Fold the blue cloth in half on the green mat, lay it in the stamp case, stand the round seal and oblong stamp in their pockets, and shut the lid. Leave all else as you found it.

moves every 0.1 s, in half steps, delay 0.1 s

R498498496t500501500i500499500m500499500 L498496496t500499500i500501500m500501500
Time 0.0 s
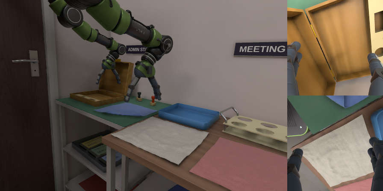C513 R502540416500600500588500548126t500425646i512574647m488574647e456455371 L442541524500600500413500451126t500575645i512426647m488426647e402451474

R500498497505496494500t500509500i500491500m500491500 L501498493507504495500t500491500i500509500m500509500
R502494494514490483500t500512500i500488500m500488500 L504496485517510485500t500488500i500512500m500512500
R504484488521476474500t500511500i500489500m500489500 L513492472525522479500t500489500i500511500m500511500
R508474483522462466500t500510499i500490499m500490499 L521486458530536476500t500489500i500511500m500511500
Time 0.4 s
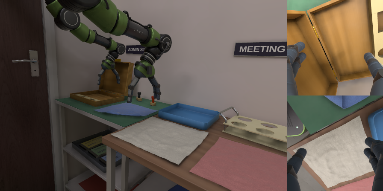C513 R503540416506600505585493551112t500435646i512564647m488564647e453458368 L443541523505600505411507455113t500566646i512436647m488436647e399455471

R514466480519450464500t500511500i500489500m500489500 L533482447530550478500t500489500i500511500m500511500
R519464479514442460500t500511500i500489500m500489500 L543482437528560484500t500489500i500511500m500511500
R524464480508438458500t500512500i500488500m500488500 L551482433522566495500t500489500i500511500m500511500
R525464482502436456500t500511500i500489500m500489500 L555482432515570504500t500489500i500511500m500511500
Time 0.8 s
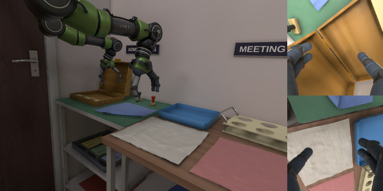C513 R506534413524595521562469572087t500447646i512551647m488551647e441467358 L450538514520596518404523486088t500553646i512448647m488448647e389467454

R527466483493436461500t500511500i500489500m500489500 L557482433508572512500t500489500i500511500m500511500
R527468483482434468500t500511500i500488500m500488500 L557480433505572517500t500489500i500511500m500511500
R528470481474432479500t500512500i500488500m500488500 L555480432501572521500t500489500i500512500m500512500
R529472483467432486500t500512500i500489500m500489500 L555480432498572522500t500488500i500512500m500512500
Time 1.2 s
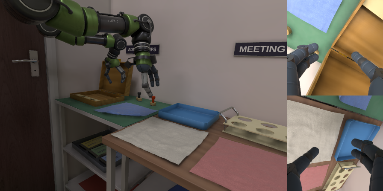C513 R511528411534590528520464591060t500461646i512538647m488538647e433471352 L460535502521597514406516530062t500540646i512461647m488461647e389468447

R529472483464432494500t500509498i500493499m500493499 L555480432497570523500t500495499i500504499m500504499
R530472485464434499500t500503500i500497500m500497500 L557480433494570523500t500484496i500512497m500512497
R528476484464434507500t500508498i500494499m500494499 L557480433494570523500t500495499i500504499m500504499
R528478484464434512500t500516496i500487497m500487497 L557480433494572521500t500486496i500511498m500511498
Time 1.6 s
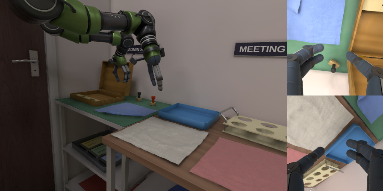C513 R516524408526594522480484597043t500470645i512530646m488530646e434470353 L470531490510599505426505567037t500527644i512472645m488472645e396466444

R528480484465432518500t500505499i500496499m500496499 L555480432495574516500t500505502i500498502m500498502
R528480484468432520500t500494502i500503501m500503501 L554480430497574510500
R529482483474430520500 L554480430498574506500
R528482484478430518500 L554480430499572502500
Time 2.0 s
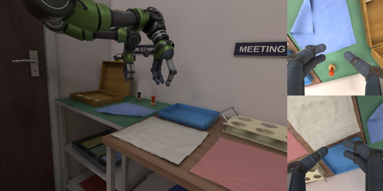C513 R522521405509599509443498582034t500475645i512525646m488525646e440468357 L480528478501600499463501593038t500528645i512473647m488473647e402464441

R529484483484426513500 L555480432499574502500i500499500m500499500
R529484483491426508500 L555480432500574500500
R528488481496424505500 L555480432498574499500
R528490481497424503500 L554480430498574499500
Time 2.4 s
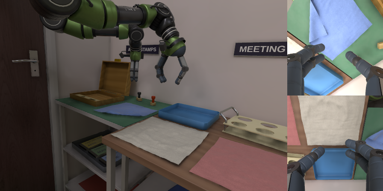C513 R527518402499600501413498549041t500470646i512528647m488528647e443466357 L490525466499600499508501600041t500530646i512472647m488472647e404464436

R528494481499424502500 L554480430498574499500
R529498483500424500500 L554480430498574499500
R527502483501428498500 L555480432498572499500
R524502483501436498500 L555480432498572499500
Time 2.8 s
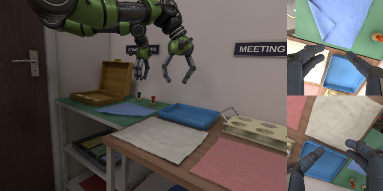C513 R532517399497600500400497504041t500470646i512528647m488528647e444467353 L500522454498600498551502586041t500530646i512472647m488472647e405463433

R519502487501450498500 L552480436498568499500
R513500490500464500500 L544484443500562500500
R505500497500478500500 L534486455500548500500
R501498498 L522490469498534499500
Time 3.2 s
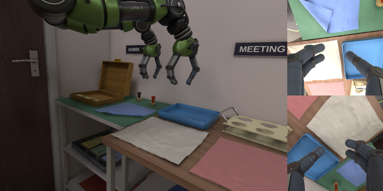C513 R536518397497600499403497475041t500470646i512528647m488528647e444468351 L510519443497600499581503559041t500530646i512472647m488472647e410460430

L512492482498520499500
hold
hold
hold
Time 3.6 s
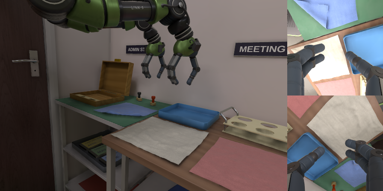C513 R536518397498600499404497472041t500470646i512528647m488528647e445468350 L512518439497600499587503548041t500530646i512472647m488472647e412459430

hold
hold
R496498499 L496498502
R494496501
L494498501
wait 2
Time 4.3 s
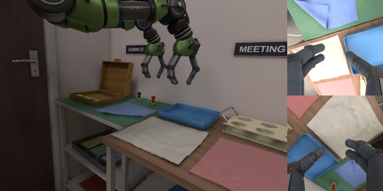C513 R536518397498600499404497473041t500470646i512528647m488528647e444468350 L512518439497600499587503549041t500530646i512472647m488472647e411459430

hold
B500500501
B501501510
B502502526
B504503542
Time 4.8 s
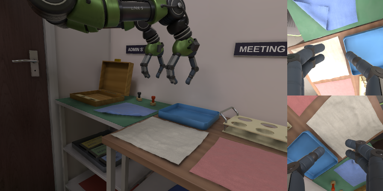C513 R535518400498600499404497471041t500470646i512528647m488528647e445468351 L511518442497600499586503550041t500530646i512472647m488472647e411459430

R496498505 B505504555
B506504564
B506505569
B506505568
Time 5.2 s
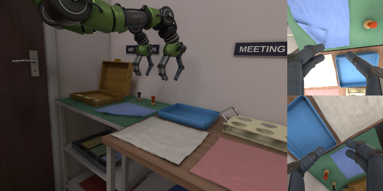C513 R529518431498600499411497455041t500470646i512528647m488528647e448468366 L498518469498600498577503564041t500530646i512472647m488472647e402459439

B506504563
B505503553
B504503539
B502502522
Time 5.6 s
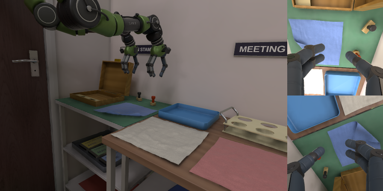C513 R517518461498600498420497440041t500470646i512528647m488528647e448468383 L479518493498600498564503577041t500530646i512472647m488472647e390459446

hold
hold
hold
hold
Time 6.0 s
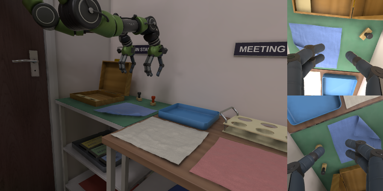C513 R515518465498600498422497438041t500470646i512528647m488528647e448468387 L477518495498600498562503578041t500530646i512472647m488472647e387459448

hold
hold
hold
hold
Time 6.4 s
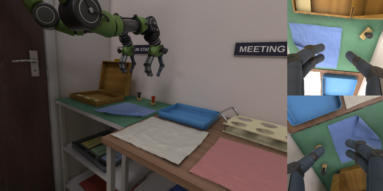C513 R515518465498600498422497438041t500470646i512528647m488528647e448468387 L477518495498600498562503578041t500530646i512472647m488472647e387459448

hold
hold
R498504499e503504503 L498504499e503504503
R497516500e503516503 L497516500e503516503
R497532500e503532503 L497532500e503532503
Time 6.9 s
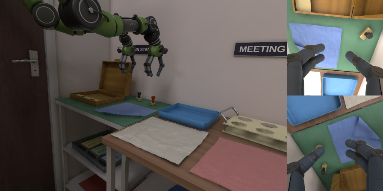C513 R515518465498600498422497438041t500470646i512528647m488528647e448468387 L477518495498600498562503578041t500530646i512472647m488472647e387460448

R497546500e503544503 L497546500e503542503
R498558499e503548503 L498560499e503548503
R498560499e503550503 L498560499e503548503
R498556499e503550503 L498556499e503548503
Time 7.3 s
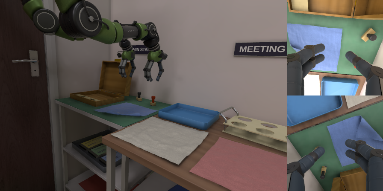C513 R515526465498600498422497438041t500470646i512528647m488528647e448475387 L477526495498600498562503578041t500530646i512472647m488472647e387466448

R497550497e503550503 L496550499e503550503
R497548497e503550503 L496548499e503550503
R497548500e503550503 L496548499e503550503
R497550500e502550504 L498550499e503548503
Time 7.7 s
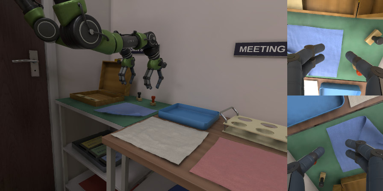C513 R515536465498600498422497438041t500470646i512528647m488528647e448484387 L477536495498600498562503578041t500530646i512472647m488472647e387476448

R497550500e502550504 L498550499e503548503
R498548499e503550503 L498548499e503548503
R498548499e503550503 L497546500e503548503
R498546499e503550503 L497546500e503548503
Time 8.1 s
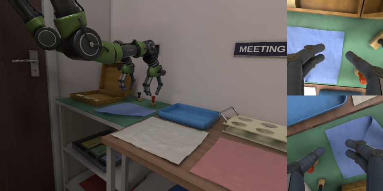C513 R515545465498600498422497438041t500470646i512528647m488528647e448493387 L477545495498600498562503578041t500530646i512472647m488472647e387485448

R498540499e503550503 L497540500e503548503
R498526499e503540503 L498528499e503540503
hold
R497502500
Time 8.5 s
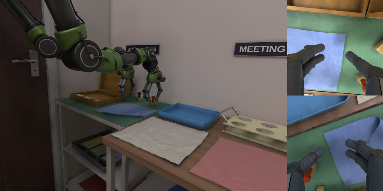C513 R515553465498600498422497438041t500470646i512528647m488528647e448502387 L477552495498600498562503578041t500530646i512472647m488472647e387493448

hold
hold
hold
R497510500 L497512500
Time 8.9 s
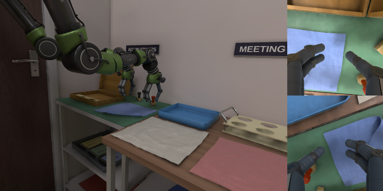C513 R515553465498600498422497438041t500470646i512528647m488528647e448503387 L477553495498600498562503578041t500530646i512472647m488472647e387494448

R497524500499500502500 L497524500
R497542500 L496544502497500500500
R497556500497498503500 L496556502
R499556502 L497558500497500500500
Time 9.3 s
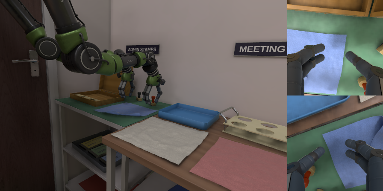C513 R515557465497600498422497438041t500470646i512528647m488528647e448503388 L477557495498600498562503578041t500530646i512472647m488472647e388494448

R499548502 L497550500499500502500
R497534500 L497534500
R497522500 L497520500
R497510500
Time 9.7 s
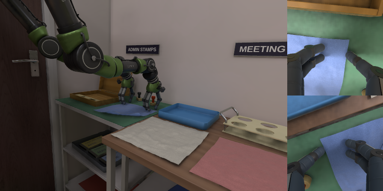C513 R515566466496600497422495437041t500470646i512528647m488528647e449502389 L477566496497600496562505578041t500530646i512472647m488472647e389493449

Rt500499500 L497506497
hold
Rt500499500
hold
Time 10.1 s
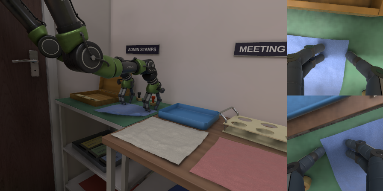C513 R515566466497600498422496437040t500471645i512528647m488528647e449502389 L477567496497600497562504578040t500529645i512472647m488472647e390492450

L497506497
Rt500498501
Rt500501501i500498500m500498500 Li500501499m500501499
Rt500502500i500497499m500497499 L497508497t500497499i500504499m500504499
R498508499t500507499i500494499m500494499 L497508500t500492498i500507498m500507498
R498510499t500511497i500491498m500491498 L497508500t500489497i500509498m500509498
R498508499t500509498i500493499m500493499 L497508500t500491498i500506499m500506499
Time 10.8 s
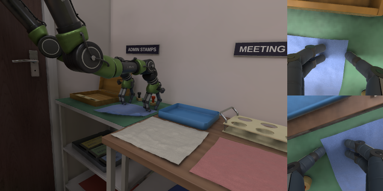C513 R515566466497600498422497438036t500473645i512525646m488525646e449502389 L477567496498600497562504578035t500527644i512475646m488475646e390492450

R496508499t500511498i500493499m500493499 L497508497t500490498i500506499m500506499
Rt500507499 L495508496t500491498i500506499m500506499
R495506496t500509498i500495499m500495499 L495508496t500491498i500506499
R497506497t500509498i500494499m500495499 L496506499t500493499i500506499m500505499
